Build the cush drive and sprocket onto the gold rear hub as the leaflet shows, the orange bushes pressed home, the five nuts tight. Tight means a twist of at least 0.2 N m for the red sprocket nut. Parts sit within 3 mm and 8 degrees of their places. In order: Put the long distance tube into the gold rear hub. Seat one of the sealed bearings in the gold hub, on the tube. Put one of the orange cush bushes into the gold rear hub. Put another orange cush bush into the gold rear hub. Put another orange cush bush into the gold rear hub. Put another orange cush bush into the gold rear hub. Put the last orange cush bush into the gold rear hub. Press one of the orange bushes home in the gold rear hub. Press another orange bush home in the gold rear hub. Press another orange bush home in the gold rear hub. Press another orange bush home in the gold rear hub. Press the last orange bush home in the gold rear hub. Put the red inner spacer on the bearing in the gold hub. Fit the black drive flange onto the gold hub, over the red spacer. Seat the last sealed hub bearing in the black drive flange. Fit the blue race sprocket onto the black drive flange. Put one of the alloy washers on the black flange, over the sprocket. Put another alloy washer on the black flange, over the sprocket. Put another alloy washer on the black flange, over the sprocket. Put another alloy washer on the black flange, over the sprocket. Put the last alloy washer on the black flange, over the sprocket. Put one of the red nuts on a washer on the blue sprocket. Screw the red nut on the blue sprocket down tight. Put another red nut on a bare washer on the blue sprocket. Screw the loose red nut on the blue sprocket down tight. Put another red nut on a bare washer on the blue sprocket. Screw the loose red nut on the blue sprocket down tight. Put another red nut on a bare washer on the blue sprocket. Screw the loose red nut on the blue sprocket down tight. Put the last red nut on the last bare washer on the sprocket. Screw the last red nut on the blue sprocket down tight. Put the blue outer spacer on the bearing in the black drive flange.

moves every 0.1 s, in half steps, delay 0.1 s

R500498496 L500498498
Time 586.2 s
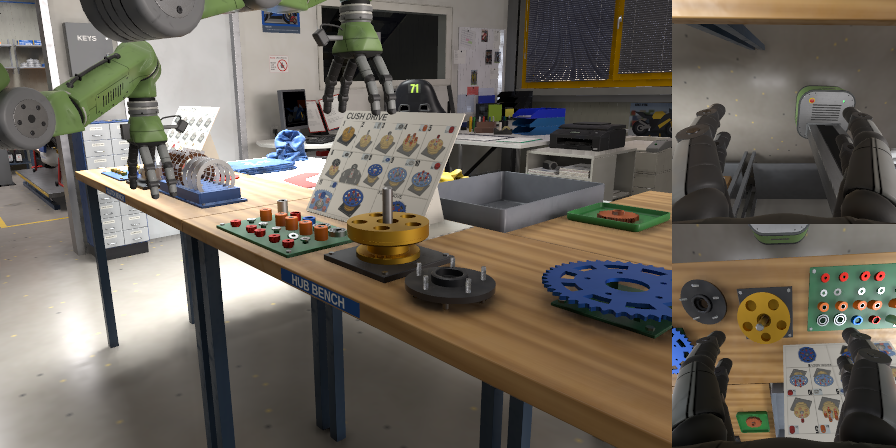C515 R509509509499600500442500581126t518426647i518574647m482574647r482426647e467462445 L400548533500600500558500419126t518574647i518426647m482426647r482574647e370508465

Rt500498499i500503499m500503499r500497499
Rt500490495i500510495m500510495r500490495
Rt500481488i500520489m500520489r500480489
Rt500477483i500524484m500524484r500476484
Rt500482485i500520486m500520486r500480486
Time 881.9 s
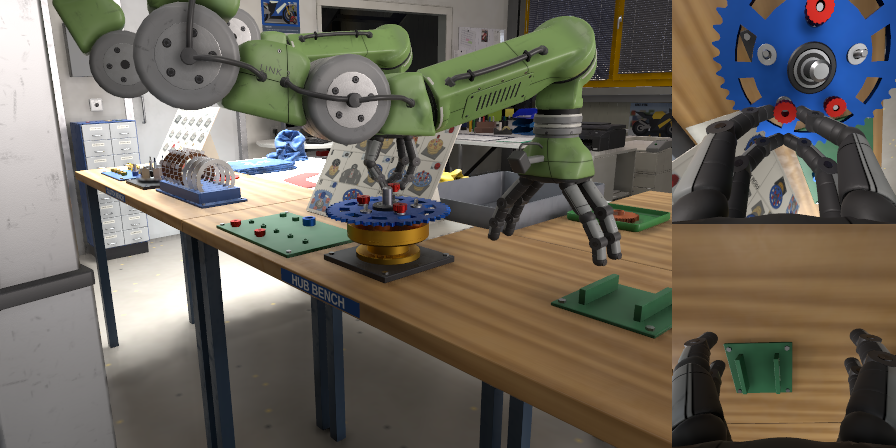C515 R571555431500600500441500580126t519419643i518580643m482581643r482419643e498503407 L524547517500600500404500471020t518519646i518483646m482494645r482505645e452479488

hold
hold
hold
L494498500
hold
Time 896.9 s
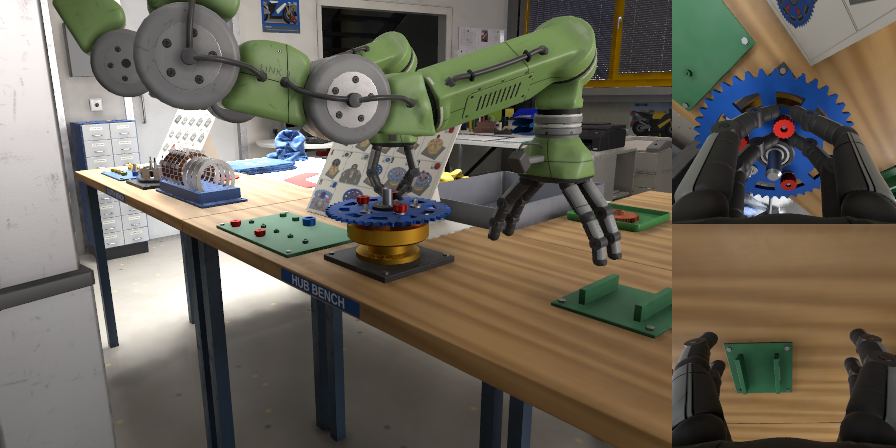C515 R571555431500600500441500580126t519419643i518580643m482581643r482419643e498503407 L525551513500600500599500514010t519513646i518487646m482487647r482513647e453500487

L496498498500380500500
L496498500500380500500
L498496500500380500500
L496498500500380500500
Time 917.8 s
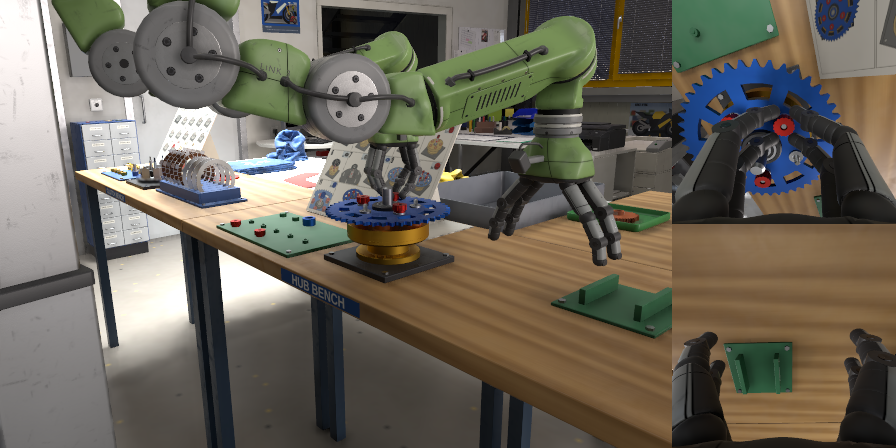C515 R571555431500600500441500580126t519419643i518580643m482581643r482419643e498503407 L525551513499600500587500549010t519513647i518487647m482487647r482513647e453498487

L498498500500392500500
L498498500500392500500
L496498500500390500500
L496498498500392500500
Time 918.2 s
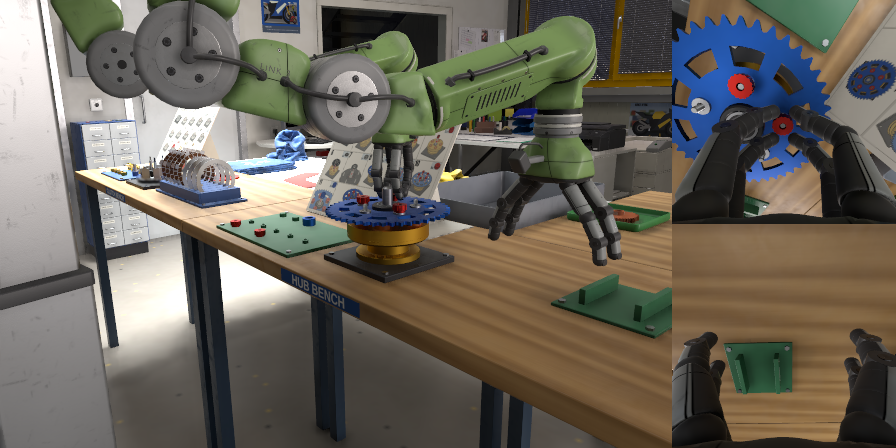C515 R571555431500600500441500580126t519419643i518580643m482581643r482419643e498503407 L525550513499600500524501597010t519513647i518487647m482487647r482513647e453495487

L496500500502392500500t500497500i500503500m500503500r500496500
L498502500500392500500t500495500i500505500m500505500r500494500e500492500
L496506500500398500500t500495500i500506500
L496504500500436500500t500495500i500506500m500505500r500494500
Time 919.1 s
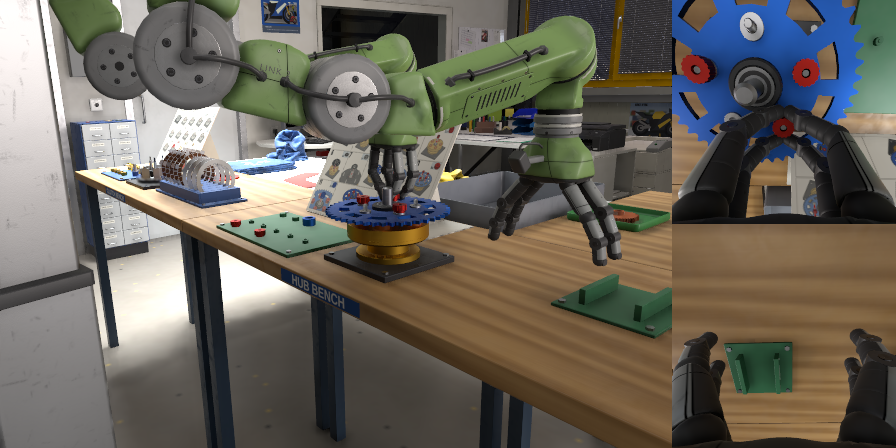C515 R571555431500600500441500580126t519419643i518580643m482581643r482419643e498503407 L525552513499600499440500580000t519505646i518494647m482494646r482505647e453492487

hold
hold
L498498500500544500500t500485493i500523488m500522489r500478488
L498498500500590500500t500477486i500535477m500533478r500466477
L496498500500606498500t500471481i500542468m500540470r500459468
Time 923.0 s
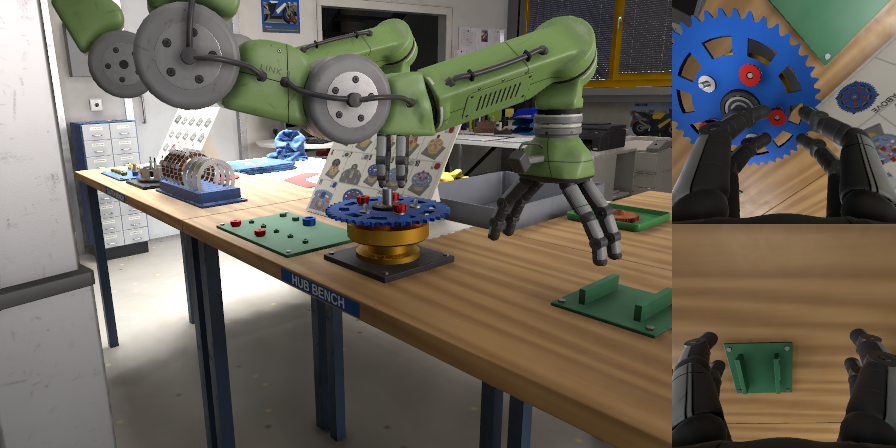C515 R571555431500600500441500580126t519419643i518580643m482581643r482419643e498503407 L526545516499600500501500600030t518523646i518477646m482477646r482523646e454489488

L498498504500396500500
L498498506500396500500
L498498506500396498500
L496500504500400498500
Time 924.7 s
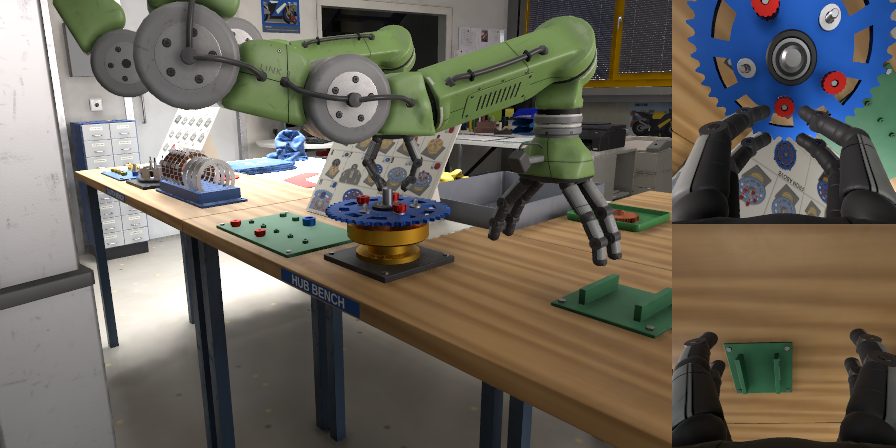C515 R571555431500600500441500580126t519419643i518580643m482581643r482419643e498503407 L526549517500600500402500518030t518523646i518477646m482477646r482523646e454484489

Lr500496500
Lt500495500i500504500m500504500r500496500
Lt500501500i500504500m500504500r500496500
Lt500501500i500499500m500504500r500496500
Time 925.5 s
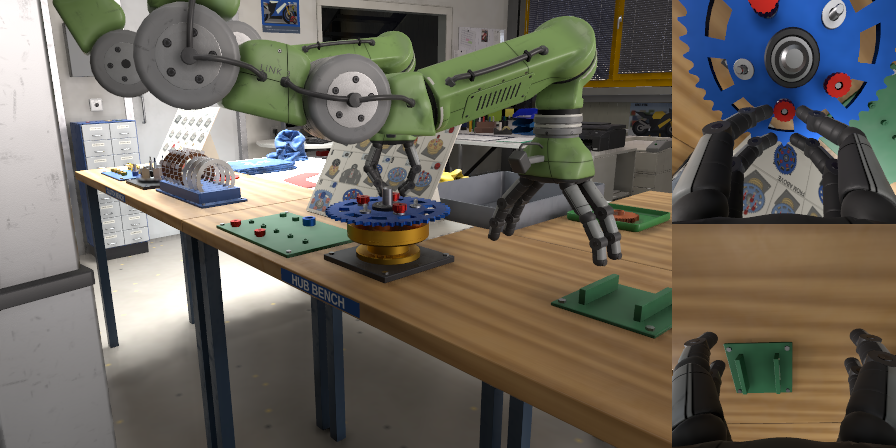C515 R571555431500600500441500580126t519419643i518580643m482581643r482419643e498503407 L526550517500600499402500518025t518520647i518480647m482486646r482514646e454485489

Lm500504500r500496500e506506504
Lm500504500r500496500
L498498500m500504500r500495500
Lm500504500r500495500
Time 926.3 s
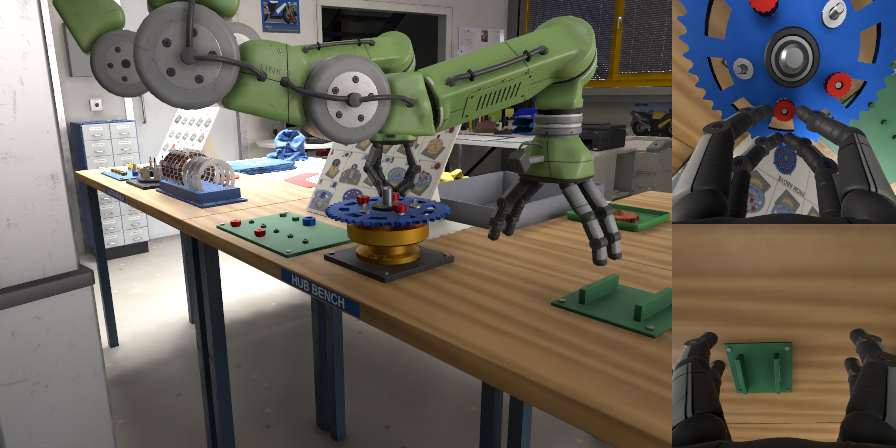C515 R571555431500600500441500580126t519419643i518580643m482581643r482419643e498503407 L526550517500600500402500518021t518518646i518482646m482494646r482506646e454485489

Lt500461474i500551460m500548455r500453454
Lt500464477i500545466m500546458r500455458
Li500546464r500455458
Lm500545458r500454458
hold
L494504500500502502500
L496510500500510502500
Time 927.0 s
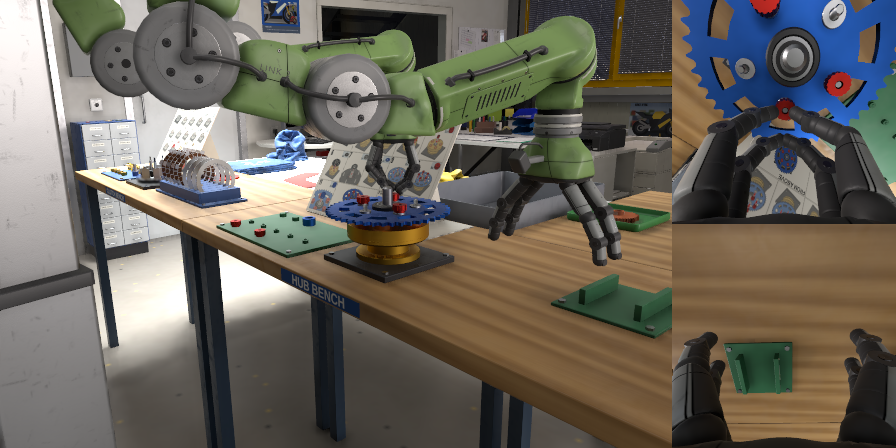C515 R571555431500600500441500580126t519419643i518580643m482581643r482419643e498503407 L526550517500600499402500518010t518512644i518486645m482495645r482504645e454485489

L498516498500522500500
L500516496500546500500
L504516494500570502500
L506516492500588502500
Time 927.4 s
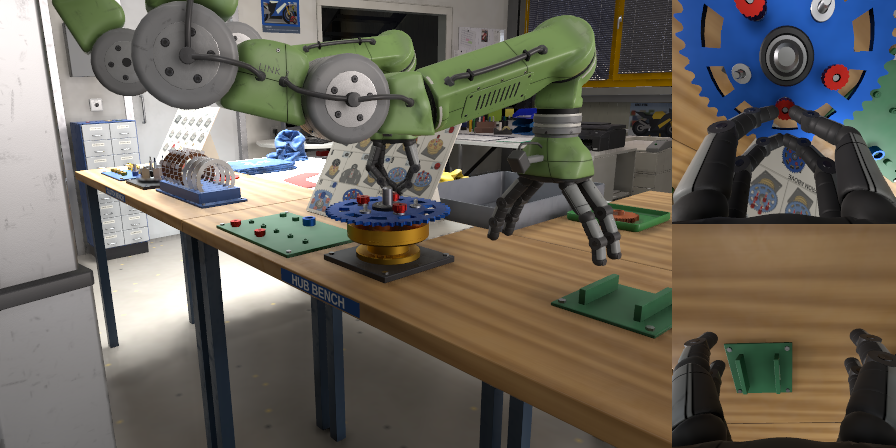C515 R571555431500600500441500580126t519419643i518580643m482581643r482419643e498503407 L527550517501600499409501542010t519512644i518486644m482495645r482504645e456485489

L506516490500598500500
R498498500 L504516488502596500500
L500516488502588500500
L498516488500576500500
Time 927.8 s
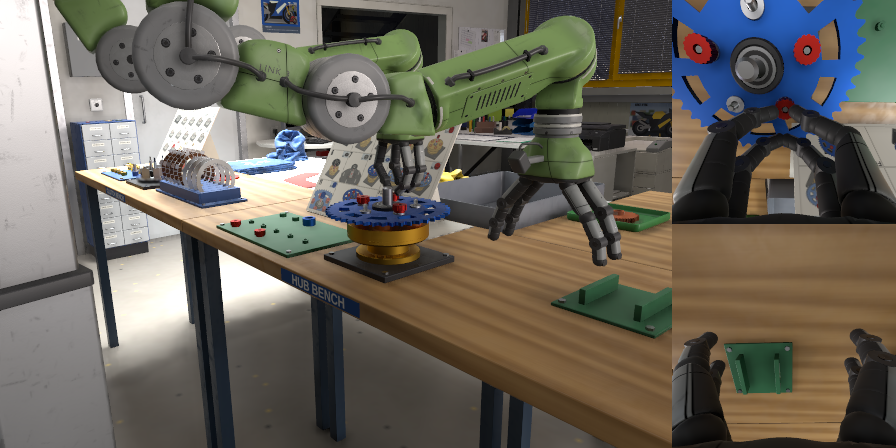C515 R571555430500600500441500580126t519419643i518580643m482581643r482419643e498503407 L530550515500600500455500589010t521512644i518486644m482495645r482504645e457487488

L496516492500562500500
L494518494500538500500
L492518498502516500500
Le498532500
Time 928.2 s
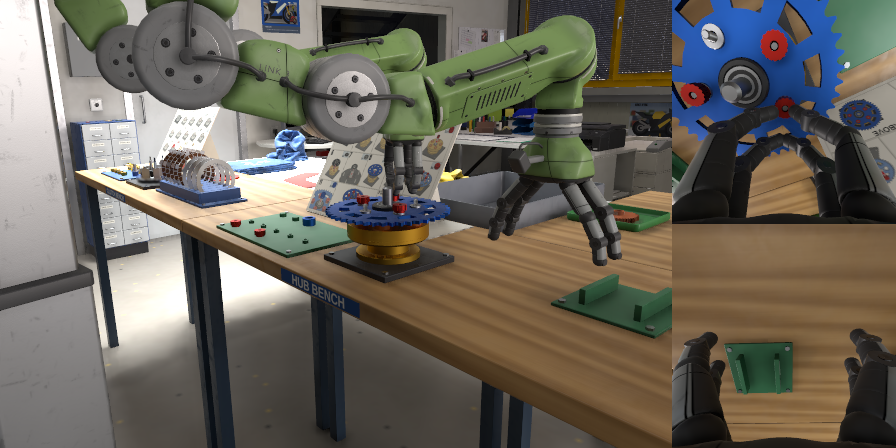C515 R571555430500600500441500581126t519419643i518580643m482581643r482419643e498503407 L530549513500600500488500599010t521512644i518486644m482495645r482504645e458488488

Le500530500
Le498524502
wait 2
Lt498468479m500545459r500455459
Lt498475486i500538476m500536472r500464472
L492514500t499490497i500517494m500512493r500489493
L492494500t498502502i500500501m500491501r500509501
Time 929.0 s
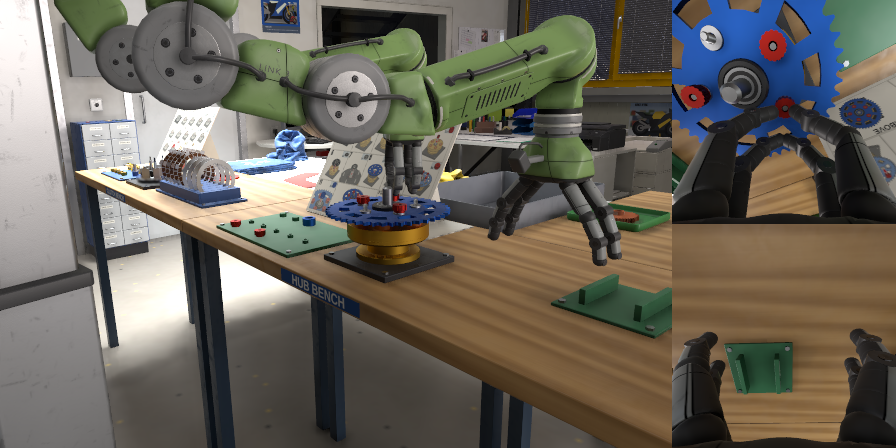C515 R571555430500600500441500580126t519419643i518580643m482581643r482419643e498503407 L530549513500600500489500599010t521512644i518486644m482495645r482504645e458490488

L488470502500502500500t498505503i500496503m500487502r500513502
L478448508500494500500t498512502i500489502m500482502r500518502
L464444514500482500500t499513501i500487501m500484501r500516501
L438470525500464500500i500491500
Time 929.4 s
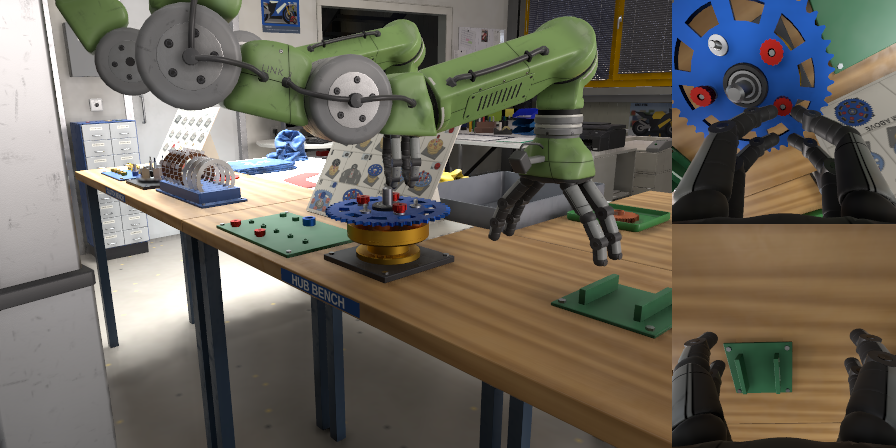C515 R572555431500600500441500580126t519419643i518580643m482581643r482419643e498503407 L528542515500600500485500599023t518520647i518481647m482482647r482518647e454487488

L416498535500448500500t500503500m500495500r500505500
L406514541500442500500
L406518545498440502500
L406522545498440502500
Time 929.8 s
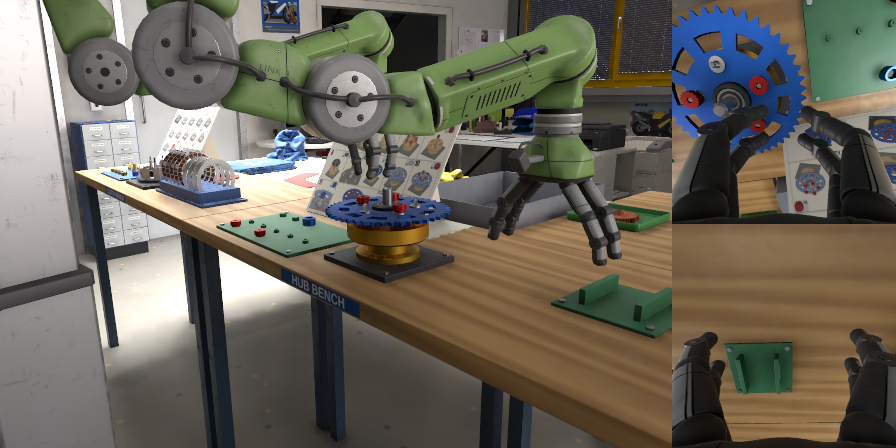C515 R571555431500600500441500580126t519419643i518580643m482581643r482419643e498503407 L511542522500600500450500587035t518526647i518474647m482474647r482525646e440491488

L406522543500440502500
L404520541500440502500
L404518541500440500500
L406522541500442500500
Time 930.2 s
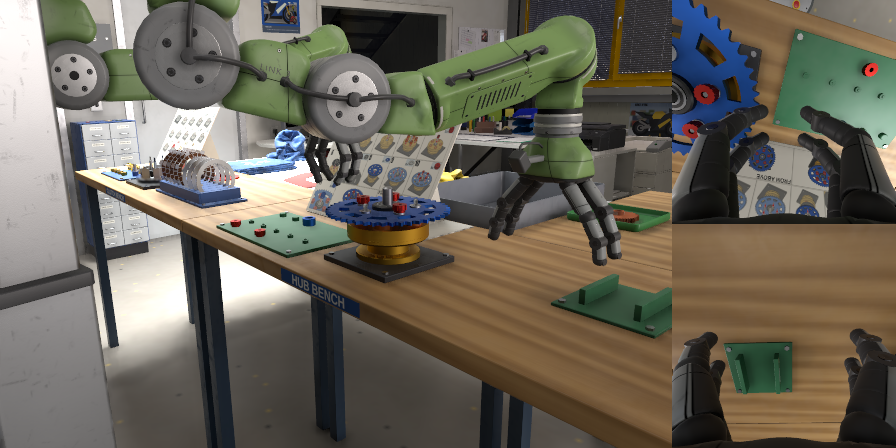C515 R571555431500600500441500581126t519419643i518580643m482581643r482419643e498503407 L491546532500600499417500556035t518525647i518474647m482474647r482525646e426494488

L406524543500442502500
L406534543500440502500
L410544541500442502500
L416552537500448502500
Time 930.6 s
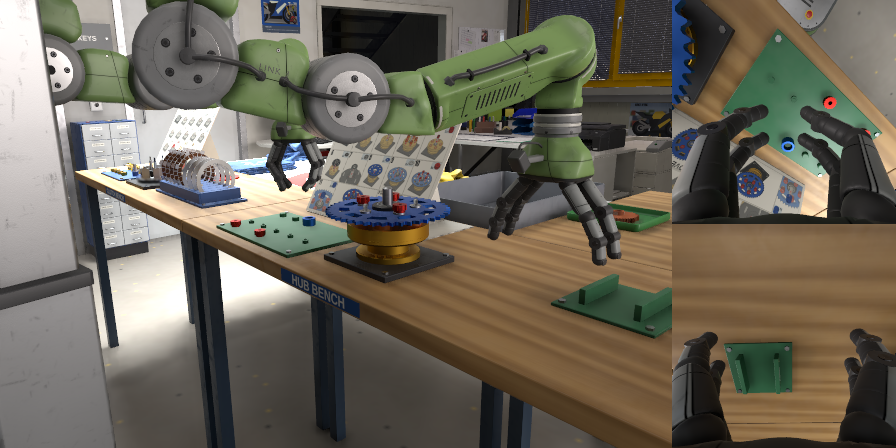C515 R571555431500600500441500580126t519419643i518580643m482581643r482419643e498503407 L471553541500600499401501514035t518525647i518474647m482474647r482525646e416497486

L426552533502454500500
L438546527502460500500
L450538522500468500500
L464528514500478500500
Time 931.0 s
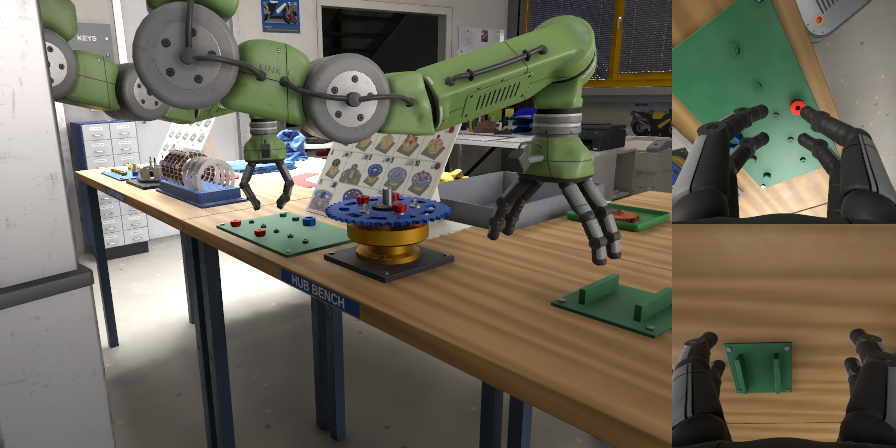C515 R571555431500600500441500580126t519419643i518580643m482581643r482419643e498503407 L456563548501600499402501481035t518525647i518474647m482474647r482525646e411500486

L476518508502486502500
L486508504
L494502500500498500500
hold
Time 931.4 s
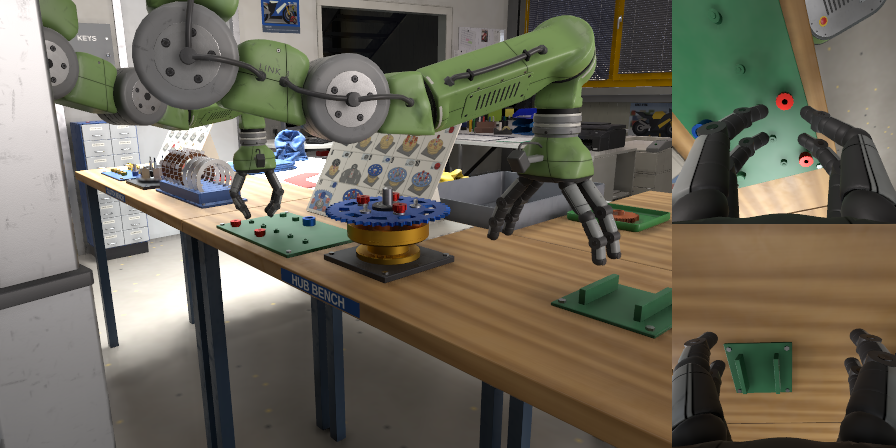C515 R571555431500600500441500580126t519419643i518580643m482581643r482419643e498503407 L452567551500600500404500472035t518525647i518474647m482474647r482525646e410501486

hold
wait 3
L500498498
hold
L500500498
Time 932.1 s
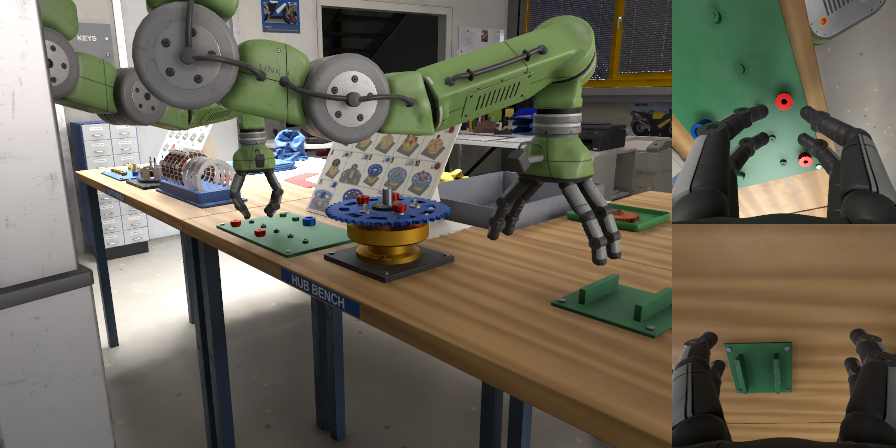C515 R571555431500600500441500580126t519419643i518580643m482581643r482419643e498503407 L452567550500600499404500472035t518525647i518474647m482474647r482525646e410501486

hold
hold
L498512500
L498524500
L498534498
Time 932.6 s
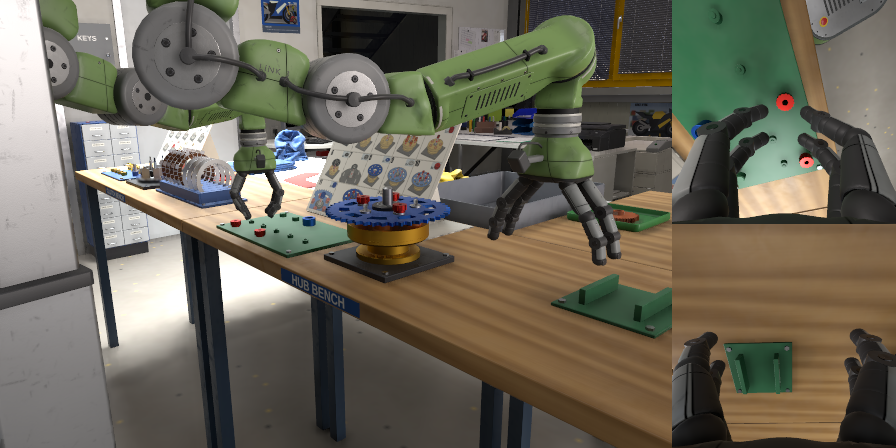C515 R571555431500600500441500580126t519419643i518580643m482581643r482419643e498503407 L452569550500600499404500472035t518525647i518474647m482474647r482525646e410502486

L498538500
L498532500
L498520498
L498510498
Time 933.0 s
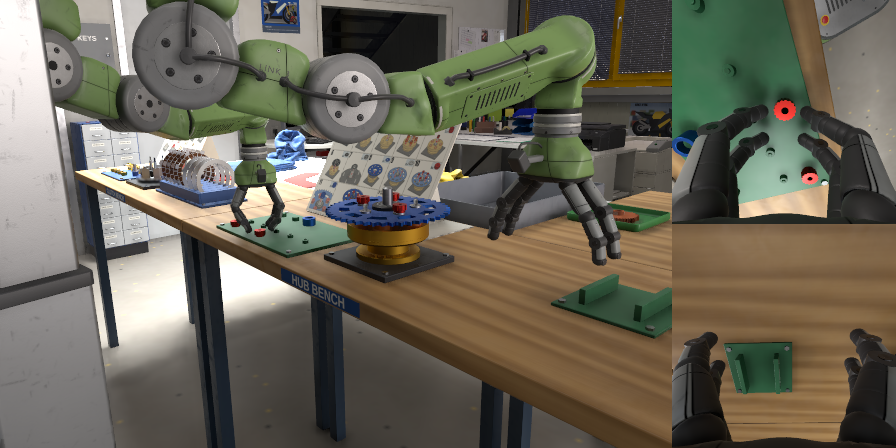C515 R571555431500600500441500580126t519419643i518580643m482581643r482419643e498503407 L452576550500600499404500472035t518525647i518474647m482474647r482525646e411505486

hold
hold
Lt500497500i500503500m500503500r500497500
Lt500494500i500505500m500505500r500495500
Li500505500
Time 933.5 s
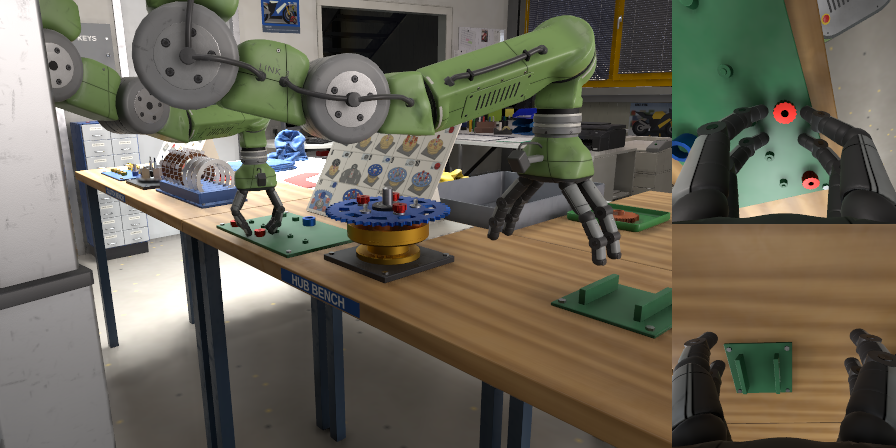C515 R571555431500600500441500580126t519419643i518580643m482581643r482419643e498503407 L452577550500600499404500472032t518524647i518475647m482475647r482524647e410505486

Lt500494500i500505500m500505500r500495500
Lt500494500i500505500m500505500r500495500
Lt500497500i500506500m500505500r500495500
Lt500500499i500501499m500505500r500495500
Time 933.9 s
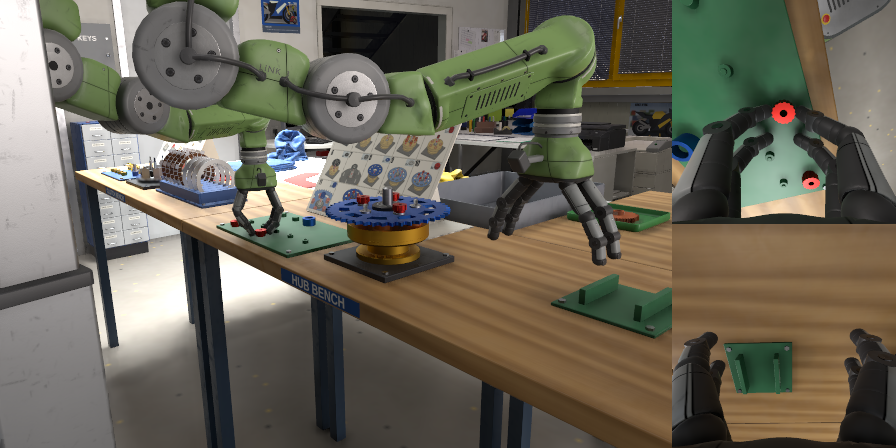C515 R571555431500600500441500580126t519419643i518580643m482581643r482419643e498503407 L452577550500600499404500472023t518518647i518479647m482481647r482518647e410505486

Lm500505500r500495500
Li500500499m500505500r500495500
Lm500505500r500495500
Lm500505500r500495500
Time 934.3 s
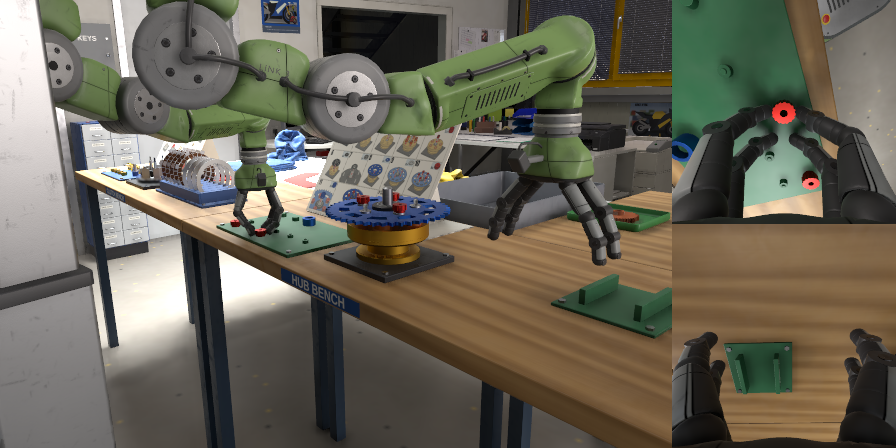C515 R571555431500600500441500580126t519419643i518580643m482581643r482419643e498503407 L452577550500600499404500472024t518519647i518479647m482487647r482513647e410505486

Lm500505500r500495500
Lm500505500r500495500
Lm500505500r500495500
Lt500497499i500505498m500503498r500497498
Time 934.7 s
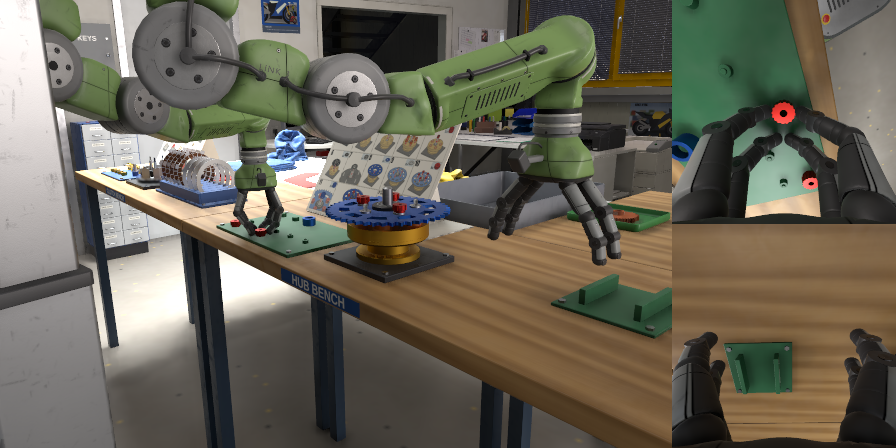C515 R571555431500600500441500580126t519419643i518580643m482581643r482419643e498503407 L452577550500600499404500472024t518519646i518479647m482492647r482507647e410505486

Lt500493497i500511496m500509495r500491495
Lt500489496i500517494m500514492r500486492
Lt500489496m500515493r500486493
Lm500514493
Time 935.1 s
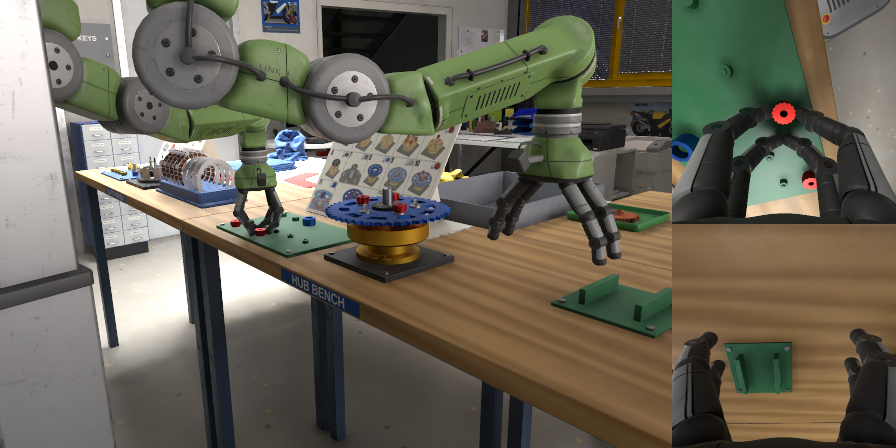C515 R571555431500600500441500580126t519419643i518580643m482581643r482419643e498503407 L452577550500600499404500472020t518518646i518481646m482494645r482505645e410505486

hold
hold
L504476494500496500500
L512454484500486500500
L532444462500466500500
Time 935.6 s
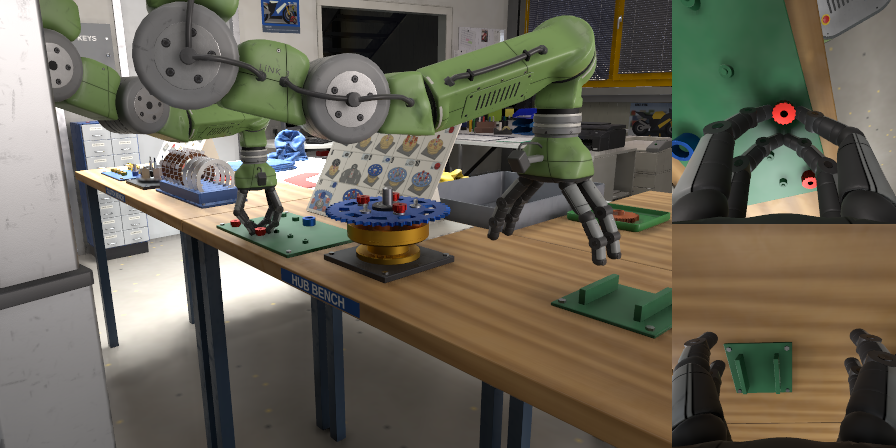C515 R571555431500600500441500580126t519419643i518580643m482581643r482419643e498503407 L453573550500600499405500470020t518518646i518481646m482495645r482506645e410503485

L549446442500446500500
L561450429500434500500
L565456423500430500500
L565460423498428500500
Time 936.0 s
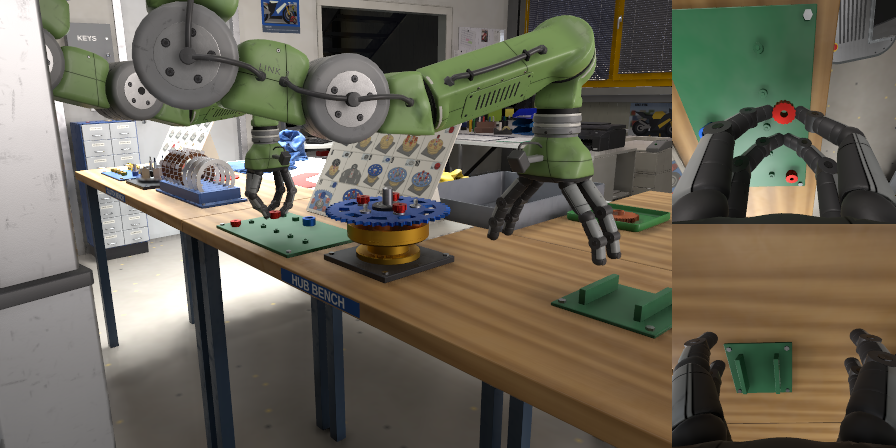C515 R571555431500600500441500580126t519419643i518580643m482581643r482419643e498503407 L464563537500600500425500434020t518518646i518481646m482495645r482506645e411497480

L567460425498428500500
L567460425498430498500
L565460425498430498500
L565460425500428500500
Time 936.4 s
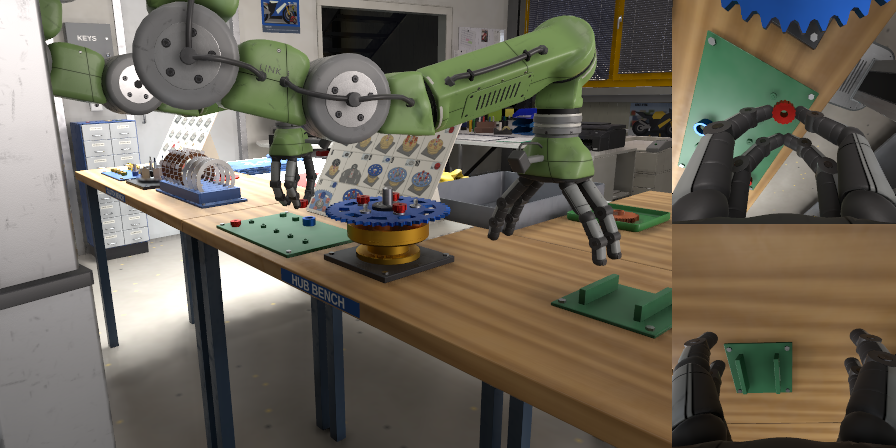C515 R571555431500600500441500580126t519419643i518580643m482581643r482419643e498503407 L479554521500600500468500405020t518518646i518481646m482495645r482506645e415496477

L567460425500428500500
L565462425498428498500
L563464427498430498500
L557478431498434498500
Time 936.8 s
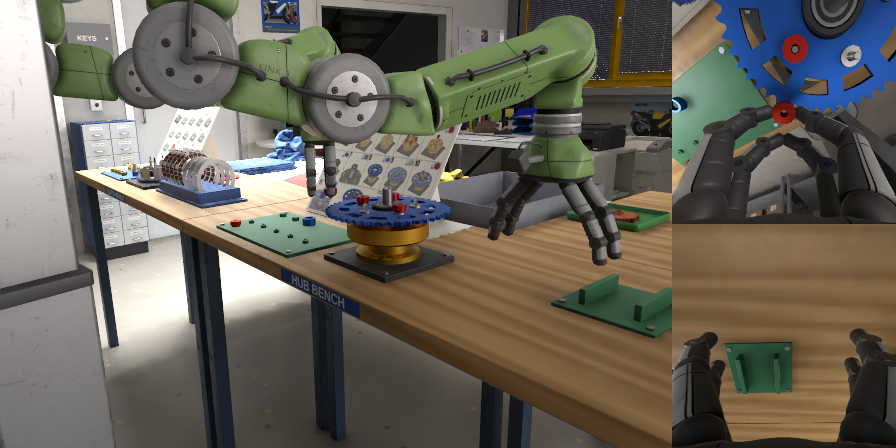C515 R571555431500600500441500580126t519419643i518580643m482581643r482419643e498503407 L493546504500600501520501402020t518518646i518481646m482495645r482506645e423493476

L551494440500442498500
L542506452500452500500
L534510462498462498500
L522512472498472498500
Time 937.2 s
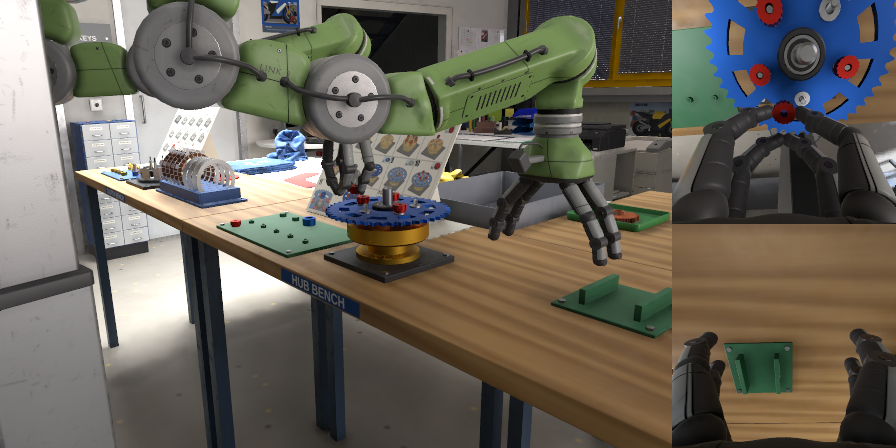C515 R571555431500600500441500580126t519419643i518580643m482581643r482419643e498503407 L504545492499600501557501418020t518518646i518481646m482495645r482506645e430490474

L514508482500482498500
L506504490
hold
hold
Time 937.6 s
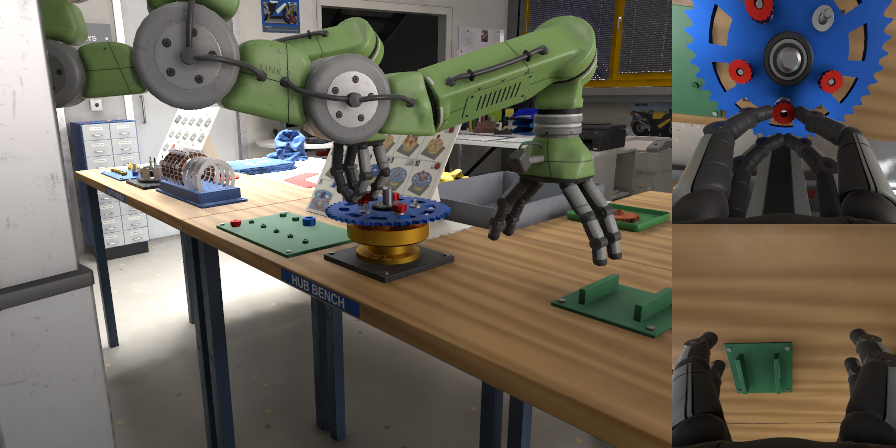C515 R571555431500600500441500580126t519419643i518580643m482581643r482419643e498503407 L508547489500600501566500425020t518518646i518481646m482495645r482506645e432490473

L496498502500498500500
hold
hold
hold
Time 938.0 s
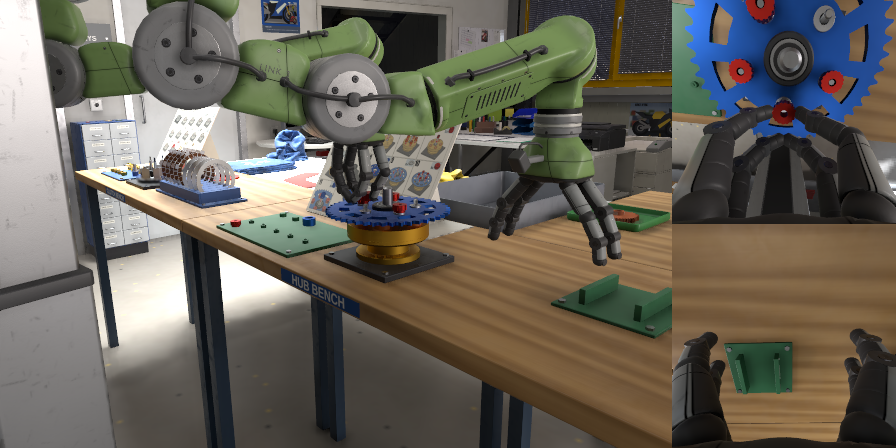C515 R571555431500600500441500580126t519419643i518580643m482581643r482419643e498503407 L507547489500600501567500425020t518518646i518481646m482495645r482506645e432489473

hold
hold
L494498500
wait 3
L498506500
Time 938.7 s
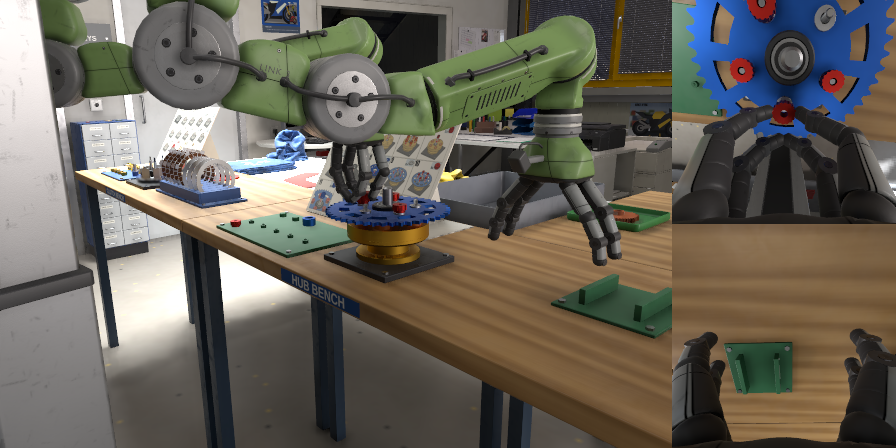C515 R571555431500600500441500580126t519419643i518580643m482581643r482419643e498503407 L507547489500600501567500425020t518518646i518481646m482495645r482506645e431489473

L496514500
L496518500
L498516498
hold
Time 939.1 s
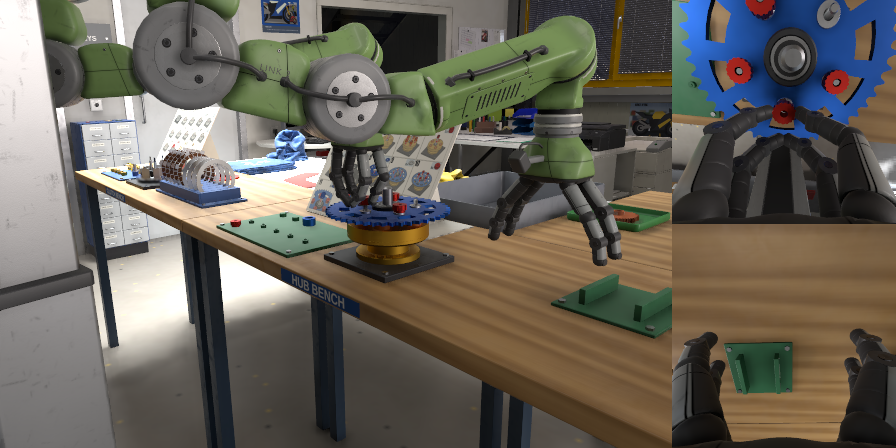C515 R571555431500600500441500580126t519419643i518580643m482581643r482419643e498503407 L507550489500600501567500425020t518518646i518481646m482495645r482506645e431491473

L496500500
hold
hold
Lt500494498i500507498m500507497r500493497
Lt500500499i500501500m500501500r500499500
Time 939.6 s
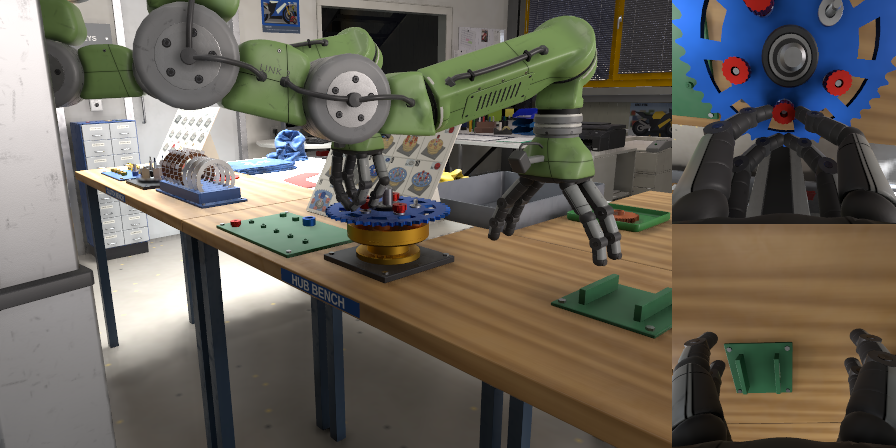C515 R571555431500600500441500580126t519419643i518580643m482581643r482419643e498503407 L507551489500600501566500425024t518520646i518480646m482493646r482507646e431491473

Lt500501500i500499500m500499500r500501500
Lt500502500i500498500m500498500r500502500
L498500500t500502500m500498499r500502499
Lt500502500i500497500m500498500r500503500
Lt500504500i500496500m500491500r500509500
Lt500503500i500497500m500487501r500513501
Lt500501500i500499500
